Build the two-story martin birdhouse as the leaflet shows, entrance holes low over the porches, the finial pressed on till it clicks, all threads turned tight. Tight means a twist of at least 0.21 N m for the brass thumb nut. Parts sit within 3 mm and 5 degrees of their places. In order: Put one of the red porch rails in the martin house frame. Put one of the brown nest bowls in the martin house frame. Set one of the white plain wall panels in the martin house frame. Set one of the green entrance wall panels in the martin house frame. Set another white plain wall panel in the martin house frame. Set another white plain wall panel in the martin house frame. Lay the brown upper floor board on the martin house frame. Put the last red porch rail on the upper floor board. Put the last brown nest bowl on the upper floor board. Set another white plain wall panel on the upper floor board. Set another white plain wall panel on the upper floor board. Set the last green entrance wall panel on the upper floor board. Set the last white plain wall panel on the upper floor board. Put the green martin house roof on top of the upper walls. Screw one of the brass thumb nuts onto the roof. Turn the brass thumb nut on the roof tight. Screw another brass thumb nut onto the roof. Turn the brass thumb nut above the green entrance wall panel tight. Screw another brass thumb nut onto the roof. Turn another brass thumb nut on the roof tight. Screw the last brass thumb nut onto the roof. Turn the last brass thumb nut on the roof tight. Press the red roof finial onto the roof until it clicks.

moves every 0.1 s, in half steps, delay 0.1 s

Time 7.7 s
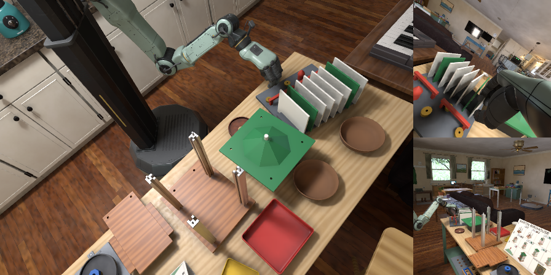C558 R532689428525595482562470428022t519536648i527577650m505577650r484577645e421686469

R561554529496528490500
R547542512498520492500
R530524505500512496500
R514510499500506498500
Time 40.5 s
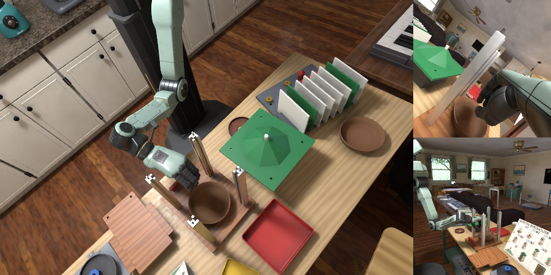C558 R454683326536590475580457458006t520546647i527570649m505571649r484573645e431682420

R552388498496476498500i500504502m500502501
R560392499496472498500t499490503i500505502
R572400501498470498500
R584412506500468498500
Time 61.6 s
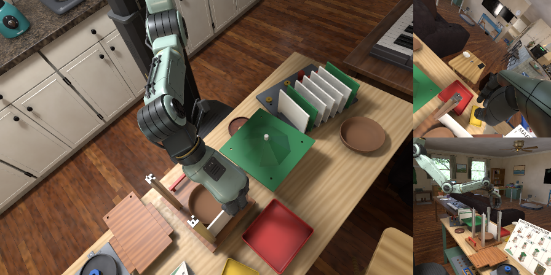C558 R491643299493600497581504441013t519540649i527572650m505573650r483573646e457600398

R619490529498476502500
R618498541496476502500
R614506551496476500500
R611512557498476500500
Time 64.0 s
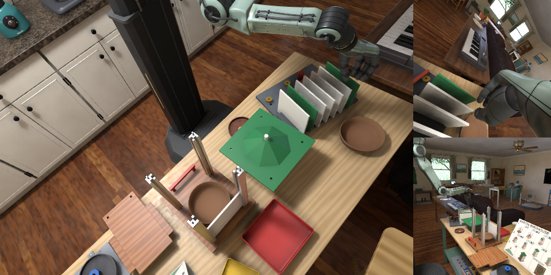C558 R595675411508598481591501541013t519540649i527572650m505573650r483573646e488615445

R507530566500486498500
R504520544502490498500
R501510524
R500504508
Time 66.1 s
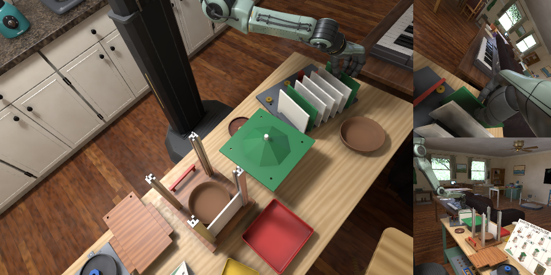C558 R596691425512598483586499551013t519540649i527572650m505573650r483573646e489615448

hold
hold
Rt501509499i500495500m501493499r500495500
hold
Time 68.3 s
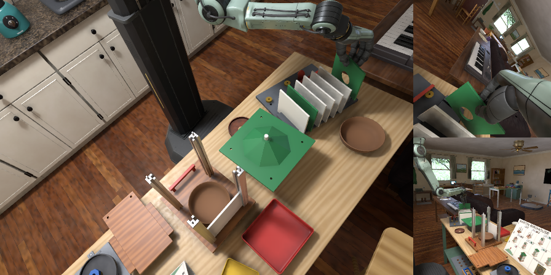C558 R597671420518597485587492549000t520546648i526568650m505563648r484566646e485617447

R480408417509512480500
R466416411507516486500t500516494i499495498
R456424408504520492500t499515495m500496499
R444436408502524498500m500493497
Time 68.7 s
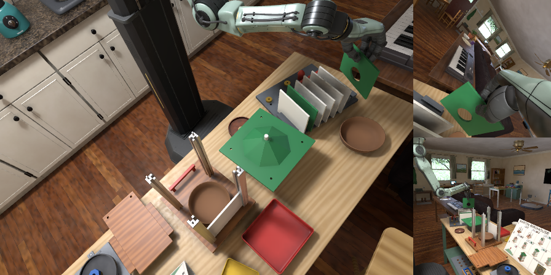C558 R593651403531594488588475540001t520548648i526569650m505567649r484566646e481617441

R434444409502526504500t500513495m500491496
R424450411502528508500
R418454414500530510500
R412460420503530512500
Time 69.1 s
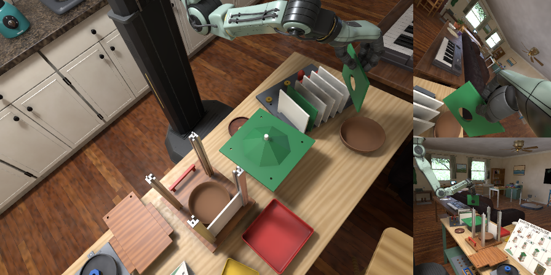C558 R576636380527595484595476519000t520548648i525570650m504565649r484566646e475617436

R409462424503530514500
R403464428503532514500
R399464432505532514500
R397466437507532514500
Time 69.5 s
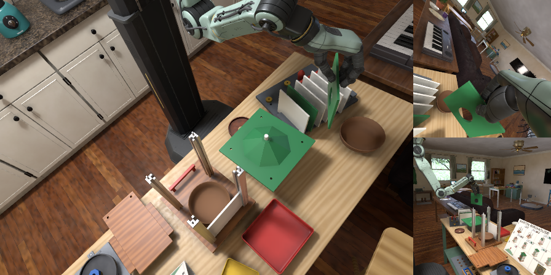C558 R555628364515597481599484496000t520548648i525570650m504565649r484566646e471617431

R395466439507532516500
R391468443507532514500
R389468445505532512500
R388468449505530512500
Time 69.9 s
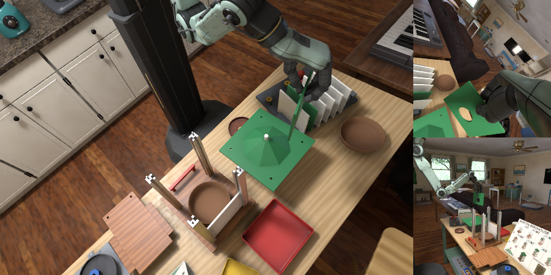C558 R531621351502599484596493472000t520548648i525570650m504565649r484566646e466615425

R386468451505530512500
R386470451502528510500
R386470453500526508500
R384474455498524506500
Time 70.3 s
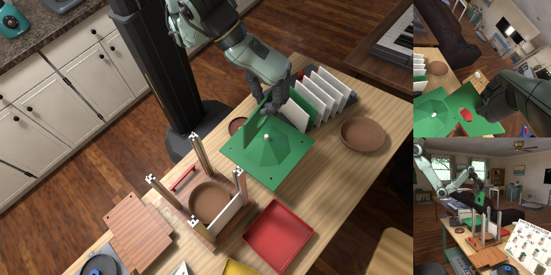C558 R506614340493599487588500453000t520548648i525570650m504565649r484566646e460613418

R382478455496522504500
R380482459494518502500
R378486465494514502500
R377492473494510502500
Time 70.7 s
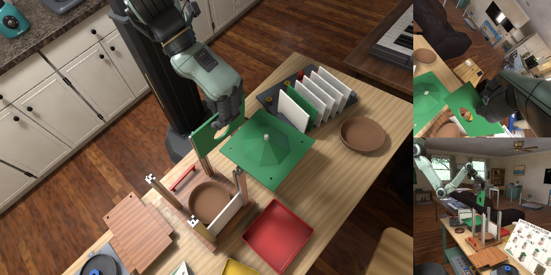C558 R480610331490598485580499440000t520548648i525570650m504565649r484566646e450612415

R379498483494508500500
R396504495
R416504504498504502500
R444504504
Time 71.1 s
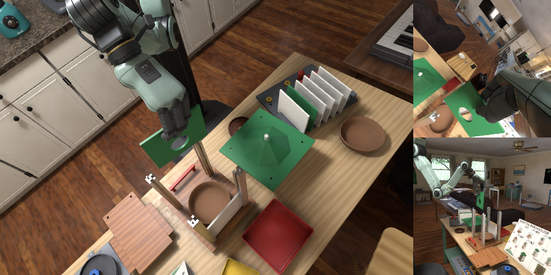C558 R457609328490598483577497436000t520548648i525570650m504565649r484566646e442613415

R468502503
R486502501
R496500500
hold
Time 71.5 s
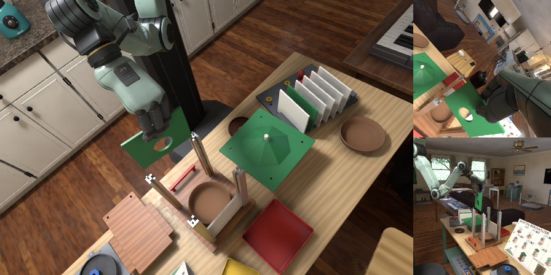C558 R449610329489598482576497436000t520548648i525570650m504565649r484566646e438613416

hold
hold
hold
hold
R500500500500498500500
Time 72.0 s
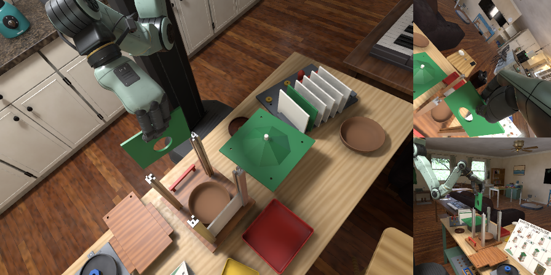C558 R448610329488598482576497435000t520548648i525570650m504565649r484566646e438613416

R500500500500494500500
R500502502498488498500
R498502502496484496500
R498504502498484494500
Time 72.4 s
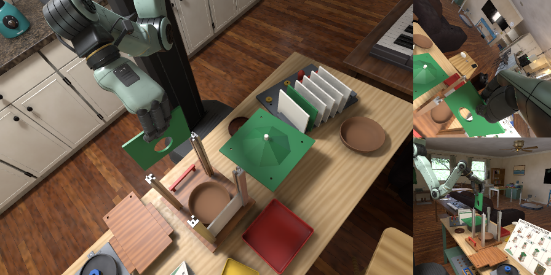C558 R449610329491598480581495442000t520548648i525570650m504565649r484566646e437613416

R498504502498484494500
R498502502498488496500
R498500502500492498500
hold
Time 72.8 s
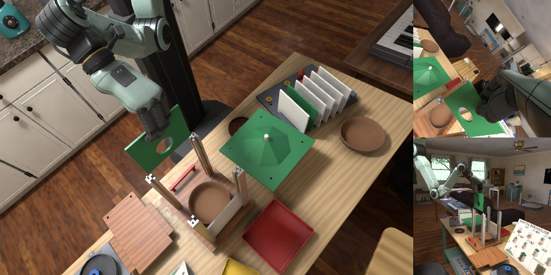C558 R448611329496598478586492450000t520548648i525570650m504565649r484566646e435613416

hold
hold
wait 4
R500506500498500500500
R500514502
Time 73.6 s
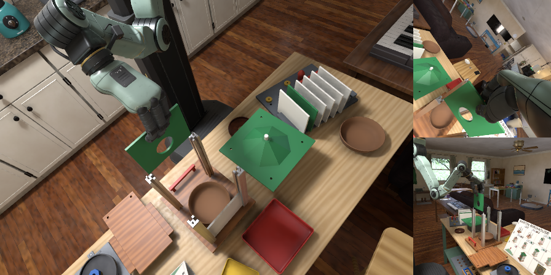C558 R448611329496598478586492450000t520548648i525570650m504565649r484566646e435612416

R500518502
R500518500498498498500
R500516500
R500514502500500500500
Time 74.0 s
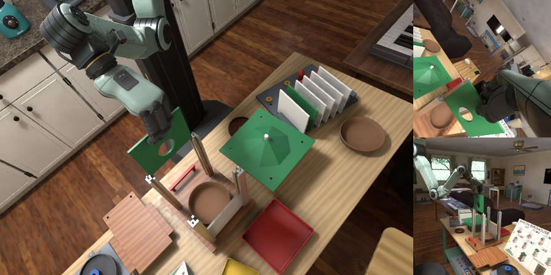C558 R448614329497597477587491451000t520548648i525570650m504565649r484566646e436614418

R500512502
R500512500
R500510500
R500510500
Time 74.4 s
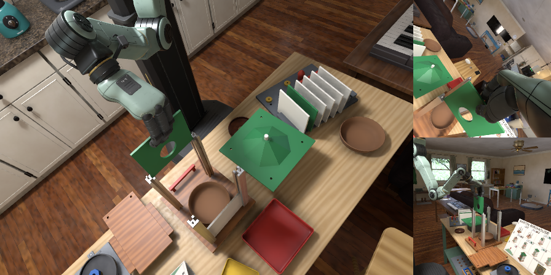C558 R448618329497597477587491451000t520548648i525570650m504565649r484566646e436615420

hold
hold
hold
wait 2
R500510502
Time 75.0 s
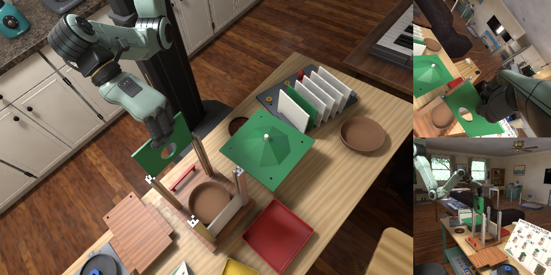C558 R448619329497597477587491451000t520548648i525570650m504565649r484566646e436615421

R500526502
R500548500
R500566500
R500580500
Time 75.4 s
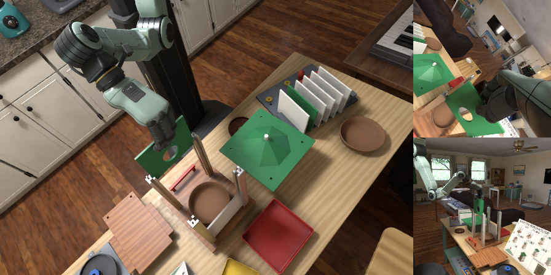C558 R448627329497597477587491451000t520548648i525570650m504565649r484566646e437618425

R500584500
R500586502
R500586500
R500586500
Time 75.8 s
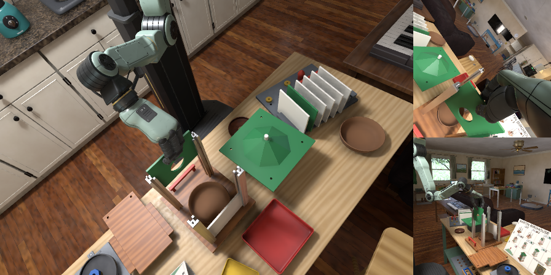C558 R448646329497597478587491451000t520548648i525570650m504565649r484566646e439620432

R502586500
R502586500
R500586500
R500586500
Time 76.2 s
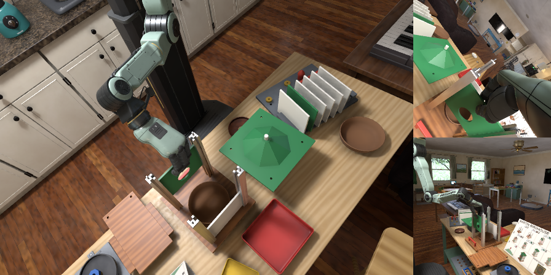C558 R448665329497597478587491451000t520548648i525569650m504565649r484566646e439622436

R500586500
R502578502
R502568500
R500548500
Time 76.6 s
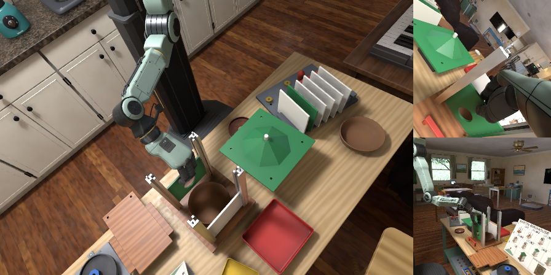C558 R448683329497597478587491451000t520548648i525569650m504565649r484566646e439622436

R500528500
R500512500
hold
hold
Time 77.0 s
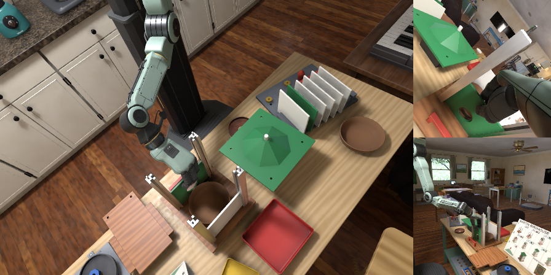C558 R448689329497597477587491451000t520548648i525569650m504565649r484566646e439621436

Rt501507498i500497499m501499500
Rt500499500i500499500m500499500
Ri500501500m500501500r500501500
hold
Rt500500499i500501500m500501500r500502500
Rt500499500i500501500m500501500r500502500
Rt500497500i500503500m500503500r500503500
hold
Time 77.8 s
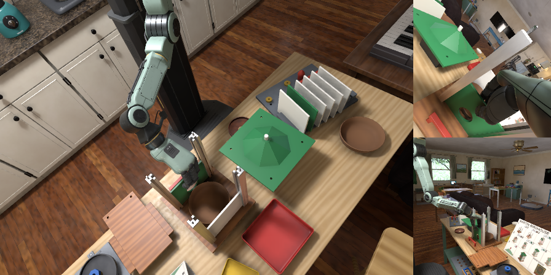C558 R448689329497597477587491451006t520545648i525572650m504567649r484569646e439621436

R500490500i500501500m500503500r500502500
R500476500t500498500i501499500m500503500r500504500
R500452500t500498501i502498500
R500430500m501502501
